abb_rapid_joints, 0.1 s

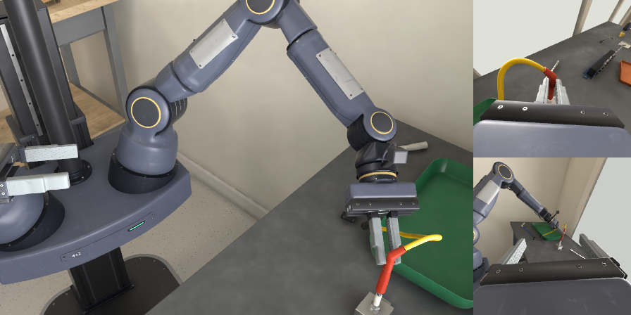R joints -23 -18 -21 134 75 53 43, 328 -67 1194, 39 92 -7, 88 -35 33, 110. L joints 37 32 18 87 50 35 77, 632 317 1014, 73 -49 -48, -56 -83 1, 13. Torso joints 496. Camera 887 -152 1634, -63 43 -65, 57 82 -1
T_ROB_R: MoveAbsJ [-23.2,-17.8,-21.2,134.5,74.6,53.1,43.5], vmax, fine, tool0;
T_ROB_R: g_MoveTo 110.0;
T_ROB_L: MoveAbsJ [37.0,31.6,18.2,86.8,50.1,34.6,77.2], vmax, fine, tool0;
T_ROB_L: g_MoveTo 12.7;
Set_torso [496.2];

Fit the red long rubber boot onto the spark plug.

T_ROB_L: MoveAbsJ [37.5,32.1,18.6,87.0,50.5,34.2,76.1], vmax, fine, tool0;
T_ROB_L: g_MoveTo 0.0;
